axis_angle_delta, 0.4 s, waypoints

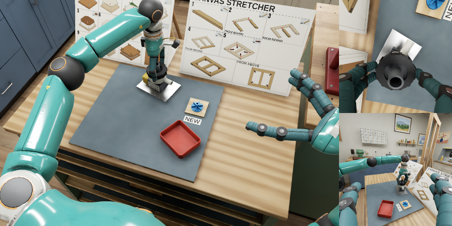R 412 -206 370, 37 93 -8, 93 -36 12, 126, tips 0 -75 146, 12 74 147, -12 74 147. L 655 185 108, 0 1 -100, -97 -23 0, 68, tips 0 43 146, 12 -42 147, -12 -42 147. Base. Camera 16 -164 808, 54 26 -80, 38 -92 -5

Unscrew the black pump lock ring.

right position: 0.0 0.0 0.0
left position: -0.1 0.0 0.0; rotation: 0.00 0.00 1.00 16.8; gripper: 5.1; thumb: 0.0 -1.7 -0.3; index: 0.0 1.3 -0.2; middle: 0.0 1.4 -0.2
base: 0.0 0.0 0.0
